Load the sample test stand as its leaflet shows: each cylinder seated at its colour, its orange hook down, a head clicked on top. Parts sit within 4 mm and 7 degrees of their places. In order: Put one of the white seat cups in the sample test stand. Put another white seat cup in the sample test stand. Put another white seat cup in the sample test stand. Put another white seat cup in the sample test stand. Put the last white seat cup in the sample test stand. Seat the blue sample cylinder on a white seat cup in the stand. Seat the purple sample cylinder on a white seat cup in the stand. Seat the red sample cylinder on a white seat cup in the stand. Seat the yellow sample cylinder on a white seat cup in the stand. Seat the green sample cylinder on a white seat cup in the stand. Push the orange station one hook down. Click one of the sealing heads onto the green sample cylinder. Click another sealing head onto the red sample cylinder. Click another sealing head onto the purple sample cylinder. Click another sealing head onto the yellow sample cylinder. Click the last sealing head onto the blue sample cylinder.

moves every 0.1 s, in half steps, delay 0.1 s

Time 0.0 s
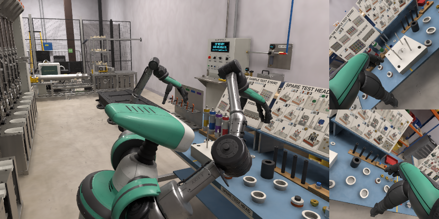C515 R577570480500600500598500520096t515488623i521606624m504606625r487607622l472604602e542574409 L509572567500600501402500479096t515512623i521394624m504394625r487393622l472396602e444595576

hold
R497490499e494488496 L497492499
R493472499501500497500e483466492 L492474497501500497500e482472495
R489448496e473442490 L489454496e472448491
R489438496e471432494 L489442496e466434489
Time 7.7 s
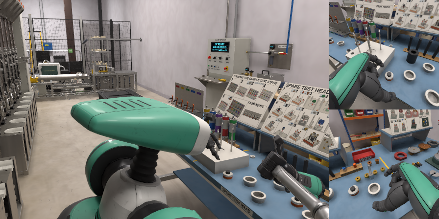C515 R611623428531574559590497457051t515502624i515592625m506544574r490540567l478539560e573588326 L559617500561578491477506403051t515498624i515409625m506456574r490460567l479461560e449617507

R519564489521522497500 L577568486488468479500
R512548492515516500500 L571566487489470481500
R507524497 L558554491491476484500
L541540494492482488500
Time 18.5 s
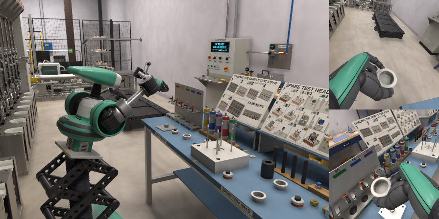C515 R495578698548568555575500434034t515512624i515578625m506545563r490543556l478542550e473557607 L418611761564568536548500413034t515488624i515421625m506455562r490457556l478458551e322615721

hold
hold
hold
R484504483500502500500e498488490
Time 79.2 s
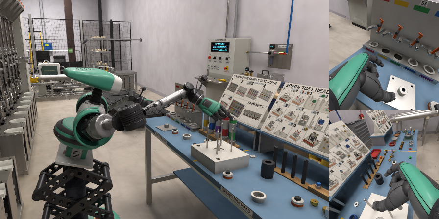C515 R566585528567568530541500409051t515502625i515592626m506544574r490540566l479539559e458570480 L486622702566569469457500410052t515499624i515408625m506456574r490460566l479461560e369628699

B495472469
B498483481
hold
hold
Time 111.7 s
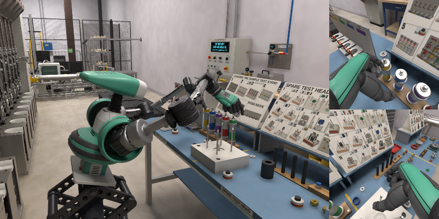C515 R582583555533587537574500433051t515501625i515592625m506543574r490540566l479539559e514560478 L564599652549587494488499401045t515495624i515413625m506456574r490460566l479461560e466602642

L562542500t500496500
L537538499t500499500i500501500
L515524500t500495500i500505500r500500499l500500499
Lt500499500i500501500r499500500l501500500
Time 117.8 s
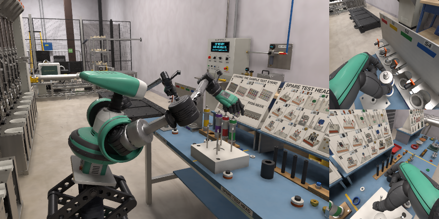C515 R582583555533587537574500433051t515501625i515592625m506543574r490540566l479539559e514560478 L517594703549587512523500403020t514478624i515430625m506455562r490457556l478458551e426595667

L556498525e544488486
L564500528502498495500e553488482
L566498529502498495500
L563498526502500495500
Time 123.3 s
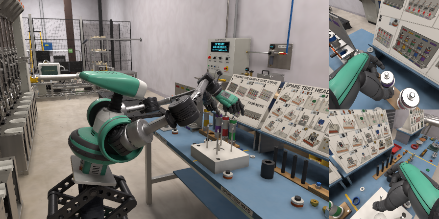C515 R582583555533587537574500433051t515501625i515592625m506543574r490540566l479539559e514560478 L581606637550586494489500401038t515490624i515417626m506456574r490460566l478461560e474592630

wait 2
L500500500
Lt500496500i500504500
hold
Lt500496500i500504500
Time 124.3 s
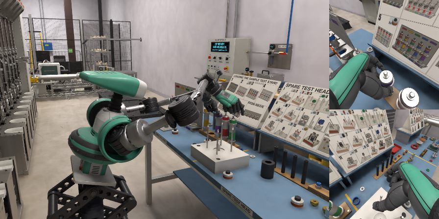C515 R582583555533587537574500433051t515501625i515592625m506543574r490540566l479539559e514560478 L581607637550586495489500401028t515483625i515425626m506456574r490460566l478461560e474592630

Lt500496500i500506500
Lt500496500i500507500
Lt500495500i500502500
Lt500494499i501508498
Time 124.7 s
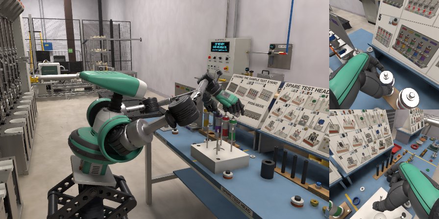C515 R582583555533587537574500433051t515501625i515592625m506543574r490540566l479539559e514560478 L581606637550586495489500401021t515479625i515429626m506456574r490460566l478461560e474592630

L500498500t501487497i502515496m500500497r500500497l501499498
Lt502481495i503521493
Li503519494m500500497r500500497l501499497
L499484498t502480495i503520494m500500497r500500497
L497460499m500500497l500500498
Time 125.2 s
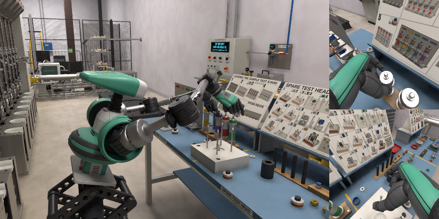C515 R582583555533587537574500433051t515501625i515592625m506543574r490540566l479539559e514560478 L581606637550586495489500401020t515479624i515431625m506456570r490460562l479460557e474592629

L487436501500500500500m500500497r500500497l500500498e498462496
L469424503500498500500e490462511
L442424509500494500500m500500497r500499497l500499498e476474535
L415434517500490500500e463486559
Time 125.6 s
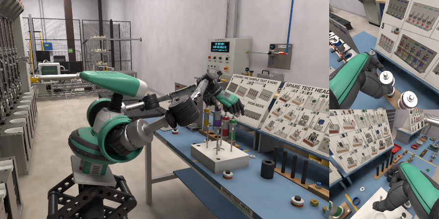C515 R583583555533587537575500433051t515501625i515592625m506543574r490540566l479539559e514560478 L575593637550586495491500400020t515479624i515431625m507456567r490460559l479460554e472586632

L398442523500488500500m500500497r500499498l500499498
L391446521500488500500
L389446522500488500500
L390450529501488502500m500499498r500499499l500499498e445482554
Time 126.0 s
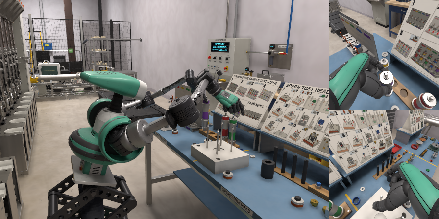C515 R582583555533587537575500433051t515501625i515592625m506543574r490540566l479539559e514561478 L552582642551586500500500400020t515479624i515431625m507456564r490459557l478459552e463585645

L392458539501488502500e431466556
L395466550501488502500e415460559
L401484563499486503500i502519495r499499499e407462556
L412502578499486503500e403472551
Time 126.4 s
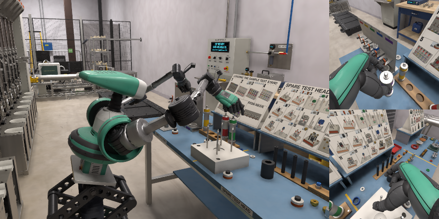C515 R582583555533587537575500433051t515501625i515592625m506543574r490540566l479539559e514560478 L532577653550586505509501400021t515479624i515431625m507455562r490458556l478458551e447579656

Re496494500 L434518590498486501500e412488543
Re501504502 L457538599498486501500e432512534
L482556599498486501500e458530524
L500558597500488500500e473528517
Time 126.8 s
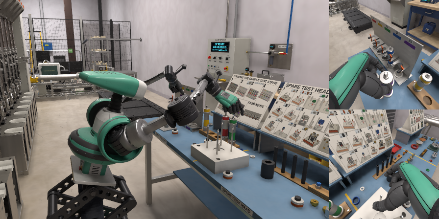C515 R582583556533587537574500433051t515501625i515592625m506543574r490540566l479539559e514561478 L525586672549586509518499402020t515478624i514431626m507455562r489457556l478458551e432580663

L507554583500490500500
L505546564501490502500
L505526540
L501510517
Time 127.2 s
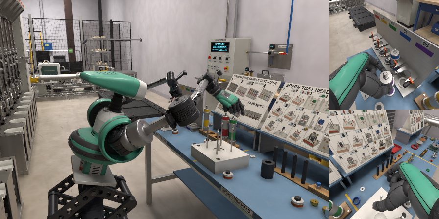C515 R582583556533587537574500433051t515501625i515592625m506543574r490540566l479539559e514560478 L526594684548587511523500403020t515478624i514431626m507455562r489457556l478458551e430584665

L499500503
hold
hold
L519496507501500497500
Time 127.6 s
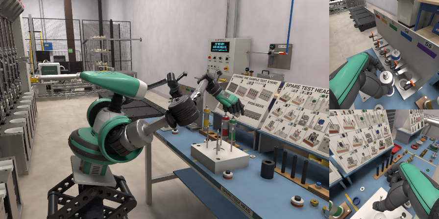C515 R582583555533587537574500433051t515501625i515592625m506543574r490540566l479539559e514560478 L526594685548587512523500403020t515478624i514431626m507455562r489457556l478458551e430584665

L540496515
L557496522500500496500
L563496526502500495500
L564494528e550492475
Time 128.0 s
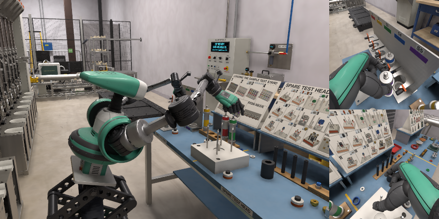C515 R583583555533587537574500433051t515501625i515592625m506543574r490540566l479539559e514560478 L538594690550585512523500403020t515478624i514431626m507455562r489457556l478458551e438584662

L560494525503500497500e553488471
L549496519e543488474
L534502513
L519510507
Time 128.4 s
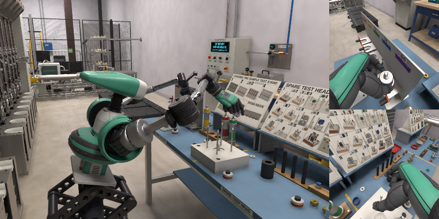C515 R582583555533587537574500433051t515501625i515592625m506543574r490540566l479539559e514560478 L546594694551585513523500403020t514478624i514431626m507455562r489457556l478458551e447582657

L506520504501500497500
L500524500
L497526499
L497528497
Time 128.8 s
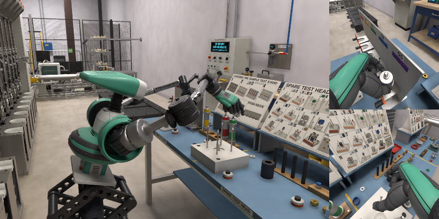C515 R582583556533587537575500433051t515501625i515592625m506543574r490540566l479539559e514560478 L547599694552585513523501403020t514478624i514431626m507455562r489457556l478458551e447585658

L497528497
L497518497
hold
hold
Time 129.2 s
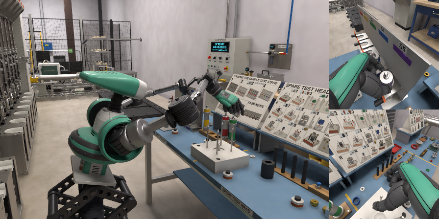C515 R582583555533587537574500433051t515501625i515592625m506543574r490540566l479539559e514560478 L547603694552584513523501403020t515478624i514431626m507455562r489457556l478458551e445587659

hold
L500504500t502486497i503516496
Lt501495499i501505499
Lt500501500i500499500
Lt499501500i499499500
Lt499502500i499499500
L499498498t500502500i500498500
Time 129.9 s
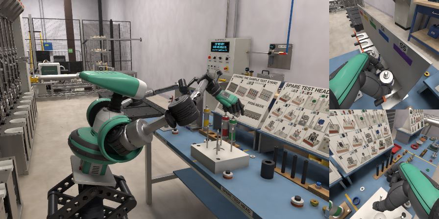C515 R582583555533587537574500433051t515501625i515592625m506543574r490540566l479539559e514560478 L547604694552585513523501403024t515480624i514428626m507455562r489457556l478458551e445587659

L491478495t500506500i500493500m500501502r500501501l500501501
L478456490t500512500i501487499m500501506r501503503l501503503
L453440480t500510500i501490499m500500507r500502506l500501504
L437438467t501504500i501495500m500500506r500501505l501502504e452478520
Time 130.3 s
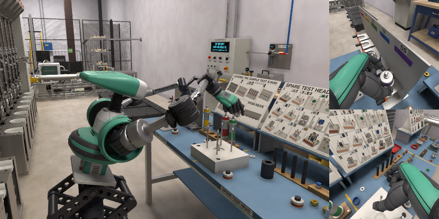C515 R583583555533587537574500433051t515501625i515592625m506543574r490540566l479539559e514560478 L543597692552584513523501403039t515490624i515417625m507456568r490460559l478460553e443585660

L450442448500504500500m500500506l501501505
L482452431501508502500t500499500i500501500r500500502
L520468414499512503500t500499500r500500502l500499503
L542484406499514503500m500500501r500500502l500500502
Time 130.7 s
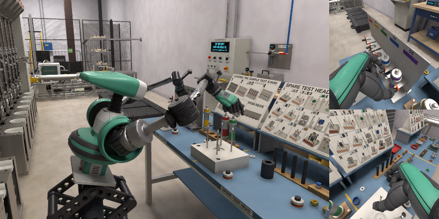C515 R582582555533587537574500433051t515501625i515592625m506543574r490540566l479539559e514560478 L538588679552584511519501402039t515490624i515417625m507456573r490460563l479461558e440581661

L552496403499514503500r500500502e548484469
L552498403499514503500r500500502
L552498401499514503500
L552500401499514503500
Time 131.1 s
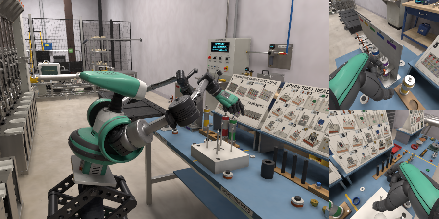C515 R582583555533587537574500433051t515501625i515592625m506543574r490540566l479539559e514560478 L548587659552585505509501400038t515490624i515417625m507456574r490460566l478461559e450579654

L552500403500514500500
L553502405500514500500e550486451
L551508404498514501500
L551514404498514501500
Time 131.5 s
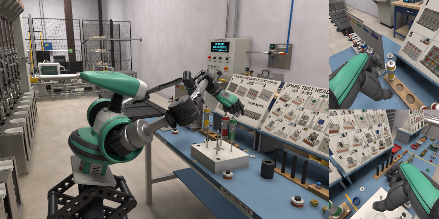C515 R582582555533587537574500433051t515501625i515592625m506543574r490540566l479539559e514560478 L559588640551586500500500400038t515490624i515417625m507456574r490460566l478461559e460577644

L549530409498514501500
L546536417500514500500
L534536436500512500500
L523530454500508500500
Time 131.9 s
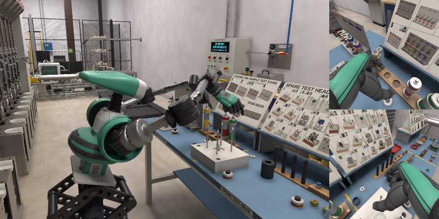C515 R583583555533587537574500433051t515501625i515592625m506543574r490540566l479539559e514560478 L568594625550586496491500400038t515490624i515417625m507456574r490460566l478461559e468579635

L511516477
hold
hold
hold
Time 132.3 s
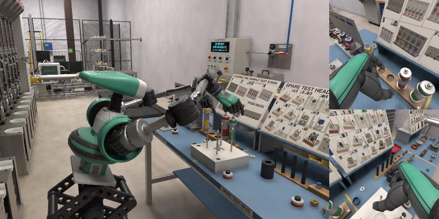C515 R582583555533587537574500433051t515501625i515592625m506543574r490540566l479539559e514560478 L570597620550586494489500401038t515490624i515417625m507456574r490460566l478461559e470580633

hold
hold
L498500501
hold
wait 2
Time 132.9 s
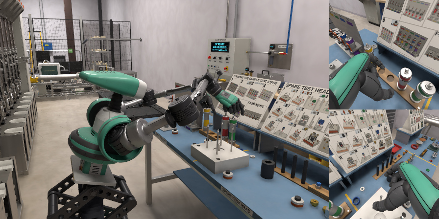C515 R582583555533587537574500433051t515501625i515592625m506543574r490540566l479539559e514560478 L570597621550586494489500401038t515490624i515417625m507456574r490460566l478461559e470581634

L525504502e512494479
L554512502e525496453
L575526501e539502427
L581534498500500500500
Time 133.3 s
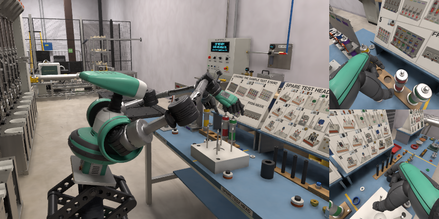C515 R582583555533587537574500433051t515501625i515592625m506543574r490540566l479539559e514560478 L579599621550587494489500401038t515490624i515417625m507456574r490460566l478461559e474580626

L561542498
L537540499
L515526500
hold
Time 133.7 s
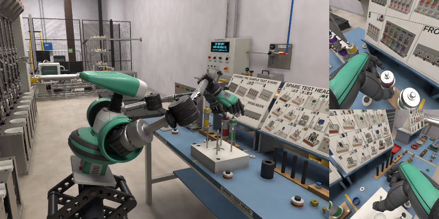C515 R582583555533587537574500433051t515501625i515592625m506543574r490540566l479539559e514560478 L588607621549587494489500401038t515490624i515417625m507456574r490460566l478461559e479583614

L500500500
hold
hold
Lt500495500i500506500
hold
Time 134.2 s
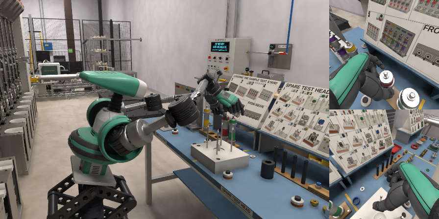C515 R582583555533587537574500433051t515501625i515592625m506543574r490540566l479539559e514560478 L588607621550586495489500401037t515489624i515418625m507456574r490460566l478461559e479583615

Li500505500
Lt500496500i500505500
hold
Lt500496500i500505500
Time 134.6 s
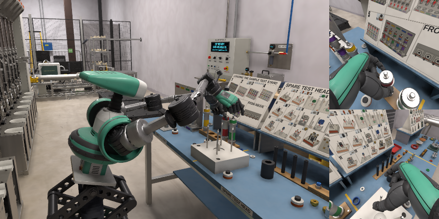C515 R582583555533587537574500433051t515501625i515592625m506543574r490540566l479539559e514560478 L588607621550586495489500401027t515483624i515425625m507456574r490460566l478461559e479583615

Lt500496500i500504500
Lt500496500i500504500
Lt500496500i500504500
Lt500501500i499500500
Lt500494499i500506499r500500499
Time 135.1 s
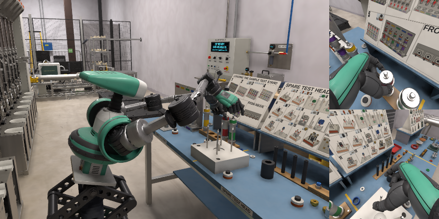C515 R582583555533587537574500433051t515501625i515592625m506543574r490540566l479539559e514560478 L588607621550587495489500401020t515478624i516430625m507456571r490460563l479461558e479583615

Lt501486497i502513497m500500497r500500497l501500498
Lt501481496i503518495
Lm500500497r500500497l501499497
Lt501481496i502518495m500500497r500500497
Lm500500497l501500497
Lm500500497r500500497l500500498
Lm500500497l500500498
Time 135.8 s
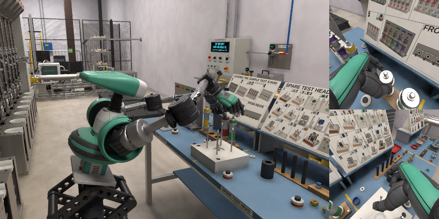C515 R582583555533587537574500433051t515501625i515592625m506543574r490540566l479539559e514560478 L588607621550586494489500401020t515478624i515430625m507456568r490460560l479461555e479583615

L498484501m500500497r500499497l500500498
L500462500
L491436504m500500497r500499498l500499498
L474418510
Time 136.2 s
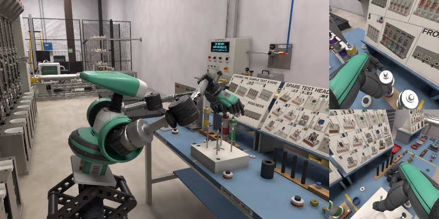C515 R583583555533587537574500433051t515501625i515592625m506543574r490540566l479539559e514560478 L588601621550587494489500401020t514478624i515430625m507456565r490459558l479460553e479581612

L451416527502496499500
L429420542500494500500m500499499r500499499l500499499
L415428550500492500500e452472592
L410428553500494500500e446470589
